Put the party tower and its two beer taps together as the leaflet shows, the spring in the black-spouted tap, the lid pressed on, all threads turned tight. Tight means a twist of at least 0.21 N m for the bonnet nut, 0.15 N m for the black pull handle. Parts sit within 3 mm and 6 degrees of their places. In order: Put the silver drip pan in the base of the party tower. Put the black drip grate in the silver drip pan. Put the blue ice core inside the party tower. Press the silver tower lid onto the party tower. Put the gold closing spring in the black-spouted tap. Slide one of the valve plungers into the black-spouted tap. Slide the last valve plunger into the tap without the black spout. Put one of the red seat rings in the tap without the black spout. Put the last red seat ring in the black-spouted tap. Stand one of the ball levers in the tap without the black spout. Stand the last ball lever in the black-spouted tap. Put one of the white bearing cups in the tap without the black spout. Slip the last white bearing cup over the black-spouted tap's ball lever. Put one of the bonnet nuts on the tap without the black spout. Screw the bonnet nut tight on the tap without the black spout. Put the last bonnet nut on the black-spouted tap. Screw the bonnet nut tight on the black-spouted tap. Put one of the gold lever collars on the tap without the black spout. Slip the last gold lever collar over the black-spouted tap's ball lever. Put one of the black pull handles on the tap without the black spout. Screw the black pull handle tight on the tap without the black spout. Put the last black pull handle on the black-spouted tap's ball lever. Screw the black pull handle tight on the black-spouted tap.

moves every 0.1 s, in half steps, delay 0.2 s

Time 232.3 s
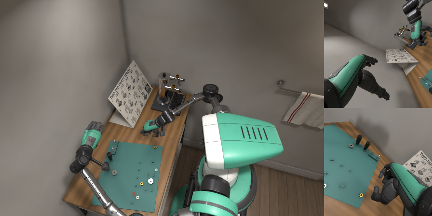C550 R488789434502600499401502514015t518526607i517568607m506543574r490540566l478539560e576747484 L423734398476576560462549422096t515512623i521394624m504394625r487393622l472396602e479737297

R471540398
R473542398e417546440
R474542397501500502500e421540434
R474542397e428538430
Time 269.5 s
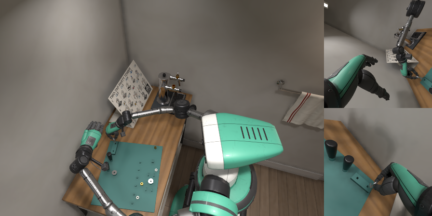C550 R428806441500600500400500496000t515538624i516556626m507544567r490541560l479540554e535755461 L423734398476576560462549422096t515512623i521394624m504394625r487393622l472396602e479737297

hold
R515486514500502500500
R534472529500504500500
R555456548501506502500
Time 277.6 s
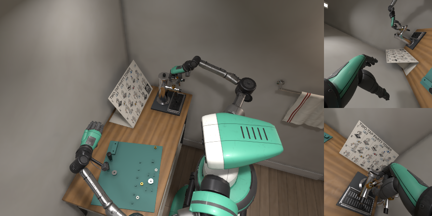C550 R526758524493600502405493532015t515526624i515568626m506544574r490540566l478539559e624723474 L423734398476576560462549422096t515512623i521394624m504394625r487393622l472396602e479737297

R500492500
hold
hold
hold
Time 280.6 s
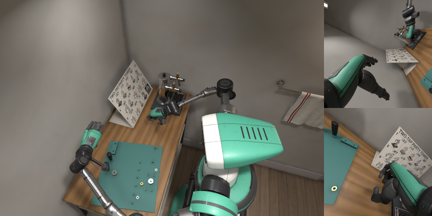C550 R494795461497600501408497540018t517523607i517569608m506544574r490540566l478539559e597736485 L423734398476576560462549422096t515512623i521394624m504394625r487393622l472396602e479737297

R491550396499504498500t500503500i500498500m500500498r500500498l500500499
R498550392t500501500i500501500m500501500r499500500l500500501
R504546392499504498500r500500501
R511544392m500500502r500500501l500500501e426562464
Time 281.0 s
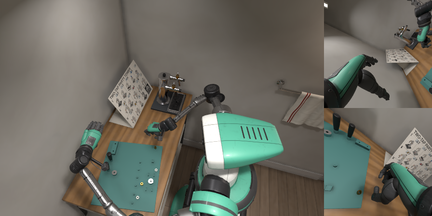C550 R491806440498600501409498542014t517525606i517567607m506543573r490540566l479539559e580747484 L423734398476576560462549422096t515512623i521394624m504394625r487393622l472396602e479737297

R517540392499504498500e428560457
R523536392499504498500e432560450
R528532395e441560445
R529526405500502500500e449554444
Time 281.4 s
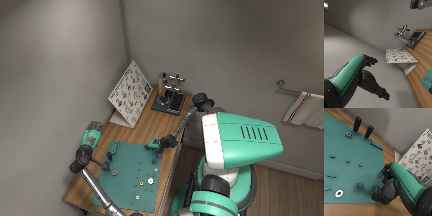C550 R492814421499600501410499544015t517526606i517568607m506544574r490540566l479539560e565761477 L423734398476576560462549422096t515512623i521394624m504394625r487393622l472396602e479737297

R526520429499502498500e466540456
R519512454499502498500
R511506476
R505502488
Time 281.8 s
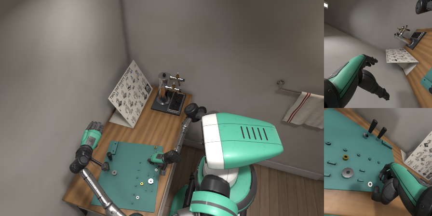C550 R498821399500600501411500546015t517526606i517568607m506543574r490540566l479539560e554771466 L423734398476576560462549422096t515512623i521394624m504394625r487393622l472396602e479737297

hold
hold
R500500500
hold
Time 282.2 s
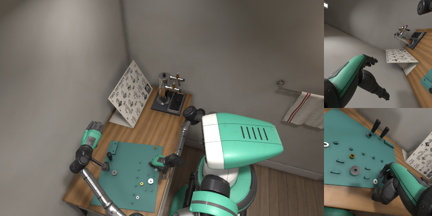C550 R500822395500600500412500547015t517526606i517568607m506543574r490540566l479539560e553773464 L423734398476576560462549422096t515512623i521394624m504394625r487393622l472396602e479737297

hold
R493510504
R485522511
R486526510
R494522506
R498514501
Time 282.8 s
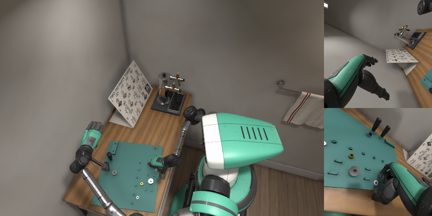C550 R498825397500600500412500547015t517526606i517568607m506543574r490540566l479539560e553774464 L423734398476576560462549422096t515512623i521394624m504394625r487393622l472396602e479737297

R500508500
hold
hold
hold
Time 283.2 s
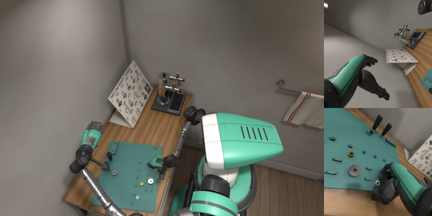C550 R497828397500600500412500547015t517526606i517568607m506543574r490540566l479539560e554774464 L423734398476576560462549422096t515512623i521394624m504394625r487393622l472396602e479737297

hold
hold
Rt501505500i501495500
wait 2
Rt500502500i500495500
hold
Rt500501500i500495500
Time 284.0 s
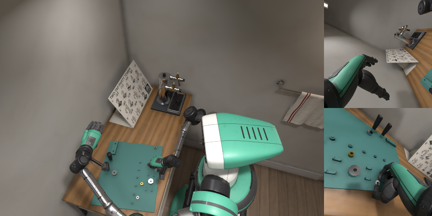C550 R497828397500600500412500547008t518530606i518564607m506543574r490540566l479539560e554774464 L423734398476576560462549422096t515512623i521394624m504394625r487393622l472396602e479737297

Rt500502500i501495500
Rt500503500i501495500
Rt500500499i500499500
Rt500502498i500498498m500500499r500500499l500500499
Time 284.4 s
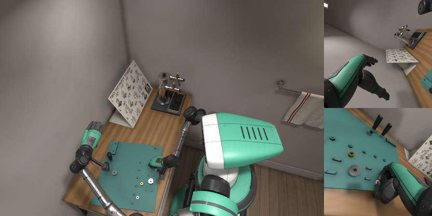C550 R497828397500600500412500547004t518532607i518559608m506543574r490540566l479539560e554774464 L423734398476576560462549422096t515512623i521394624m504394625r487393622l472396602e479737297

Rt500503498i500497498m500500497r500500497l501500497
hold
R502492499t501504498i501495498m500500497r500500497
R502480499m500500497r500500497l501500498
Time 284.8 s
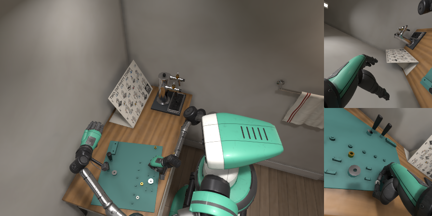C550 R497828397500600500412500547004t517532606i518559608m506543573r490540565l479539558e554774464 L423734398476576560462549422096t515512623i521394624m504394625r487393622l472396602e479737297

R500472500m500500497l500500498
R500472500
R500478500m500500497r500500497l500501498
Re495492504
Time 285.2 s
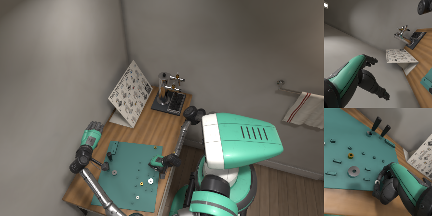C550 R497824397500600500412500547003t518533606i518559608m506543569r490540561l479539555e554774464 L423734398476576560462549422096t515512623i521394624m504394625r487393622l472396602e479737297

hold
Rm500500497r500501498l500501498
hold
R497496511
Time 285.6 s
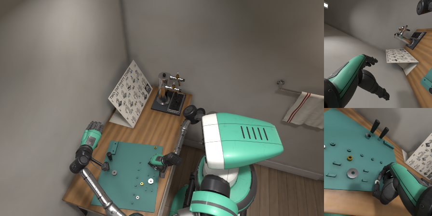C550 R497822397500600500411500547003t518533606i518559608m506543566r490540559l479540553e553772465 L423734398476576560462549422096t515512623i521394624m504394625r487393622l472396602e479737297

R489488533498498501500m500501499r499501499l500501499
R481480560496496501500
R478472584496496501500
R479464601496494501500t499503498r500502500
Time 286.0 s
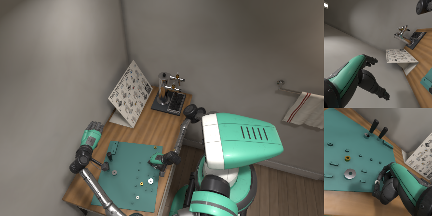C550 R497821399500600500411500547003t518533606i518559608m506544564r490541557l478541552e554771467 L423734398476576560462549422096t515512623i521394624m504394625r487393622l472396602e479737297

R481458606497494503500e570428558
R485456607497494503500
R491454605496494501500
R497450606496494501500
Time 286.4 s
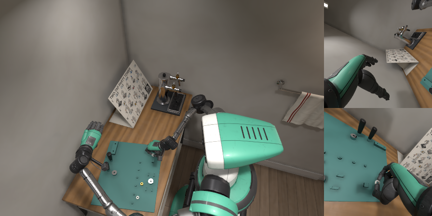C550 R492814419499600497410500543004t518533606i518559608m506544563r490543557l478542551e567759478 L423734398476576560462549422096t515512623i521394624m504394625r487393622l472396602e479737297

R501448604497494503500
R508446602497494503500
R513444603496492501500
R519444601496494501500
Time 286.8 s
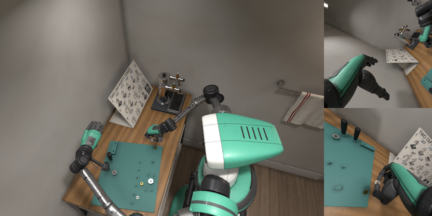C550 R491804440498600495408500539004t518533606i518559608m506544563r490543557l478542551e583745485 L423734398476576560462549422096t515512623i521394624m504394625r487393622l472396602e479737297

R524442597496494501500
R529440596496494501500
R533438592496494501500
R538438591496494501500
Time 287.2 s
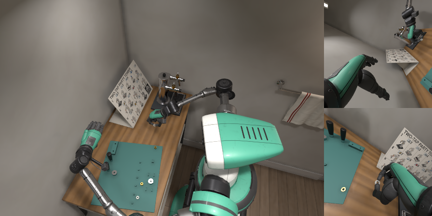C550 R494793461497600492406500534004t518533606i518559608m506544563r490543557l478542551e599734484 L423734398476576560462549422096t515512623i521394624m504394625r487393622l472396602e479737297

R542438588496492501500e552474480
R546438586496492501500e546482480
R547438584496494501500e540488481
R547438586496494501500
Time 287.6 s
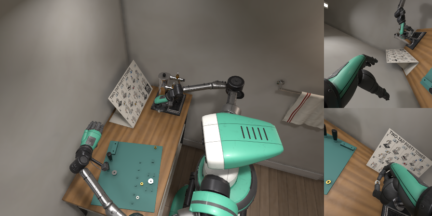C550 R501782477496599489405500531004t518533606i518559608m506544563r490543557l478542551e612726480 L423734398476576560462549422096t515512623i521394624m504394625r487393622l472396602e479737297

R547440586496494501500
R548442588496492501500
R547446590496492501500
R545450593496492501500
